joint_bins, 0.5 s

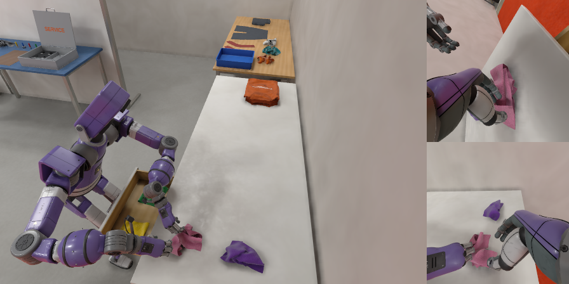R joints 97 76 -62 100 -81 53 -144, 544 -287 977, -5 59 -81, 99 -6 -10, 45, tips 15 17 124, 21 77 125, 4 77 125, -12 77 122. L joints 102 5 -88 91 29 -69 18, 547 -143 856, 48 27 -83, -44 90 4, 28, tips 15 -25 124, 21 -69 125, 4 -68 125, -12 -69 122. Torso joints 374. Base. Camera 864 -721 1956, -19 73 -66, 96 27 2

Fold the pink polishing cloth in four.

128 128 128 128 128 128 128 119 128 128 128 128 128 128 128 128 128 128 128 128 123 130 125 120 124 139 126 76 128 128 128 128 128 128 128 128 128 128 128 128 128 128 128 128
